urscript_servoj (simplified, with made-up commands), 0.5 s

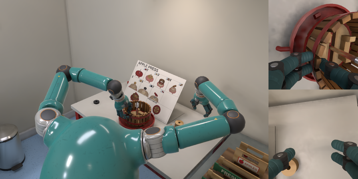R joints 103 101 -70 102 88 -79 154, 542 -452 137, 34 -14 -93, -56 -82 -8, 59, tips 0 -39 145, 12 38 146, -12 38 146. L joints 125 45 -74 124 83 -81 -102, 412 -42 122, 35 -21 -91, 78 -48 41, 5, tips 0 15 145, 12 -8 145, -12 -7 146. Torso joints 399. Base. Camera -626 -280 882, 86 17 -49, 21 -98 4
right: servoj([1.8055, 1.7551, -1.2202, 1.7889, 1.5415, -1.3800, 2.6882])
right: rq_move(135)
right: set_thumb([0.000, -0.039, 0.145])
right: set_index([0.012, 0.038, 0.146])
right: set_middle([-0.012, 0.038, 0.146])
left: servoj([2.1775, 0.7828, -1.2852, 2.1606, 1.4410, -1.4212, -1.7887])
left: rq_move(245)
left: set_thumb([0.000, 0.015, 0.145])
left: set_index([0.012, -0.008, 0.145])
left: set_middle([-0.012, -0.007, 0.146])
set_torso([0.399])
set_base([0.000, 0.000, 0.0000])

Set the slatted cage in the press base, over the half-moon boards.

right: servoj([1.8052, 1.7554, -1.2204, 1.7897, 1.5415, -1.3793, 2.6886])
right: rq_move(134)
left: servoj([2.1518, 0.7753, -1.3064, 2.1792, 1.3931, -1.4087, -1.7661])
left: rq_move(254)
left: set_thumb([0.000, -0.006, 0.134])
left: set_index([0.012, 0.007, 0.139])
left: set_middle([-0.012, 0.009, 0.138])
